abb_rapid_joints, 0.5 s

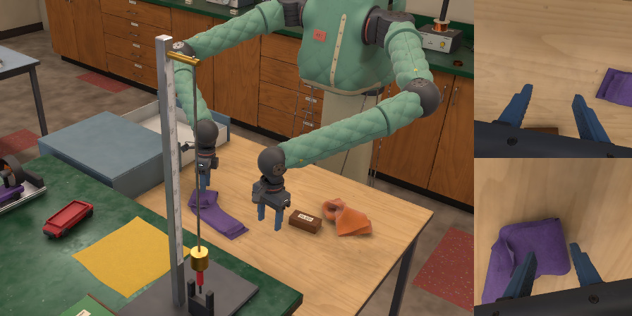R joints 74 27 -92 85 72 -72 122, 865 -43 44, 12 7 -99, -87 -47 -13, 47. L joints 85 37 -99 68 91 -77 26, 970 323 131, 0 0 -100, -9 -100 0, 56. Torso joints 755. Base. Camera 1967 1014 1065, -66 -55 -51, -64 76 2
T_ROB_R: MoveAbsJ [73.6,27.4,-92.2,84.9,71.6,-72.1,122.1], vmax, fine, tool0;
T_ROB_R: g_MoveTo 46.6;
T_ROB_L: MoveAbsJ [85.2,37.2,-99.3,68.0,90.9,-76.8,25.6], vmax, fine, tool0;
T_ROB_L: g_MoveTo 56.3;
Set_torso [755.1];
Set_base [0.0,0.0,0.0];

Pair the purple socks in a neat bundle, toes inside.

T_ROB_R: MoveAbsJ [71.6,27.3,-92.4,84.0,69.1,-68.8,122.2], vmax, fine, tool0;
T_ROB_R: g_MoveTo 23.2;
T_ROB_L: MoveAbsJ [85.1,37.2,-99.3,67.8,91.0,-76.8,25.5], vmax, fine, tool0;
Set_base [-0.1,0.0,0.0];
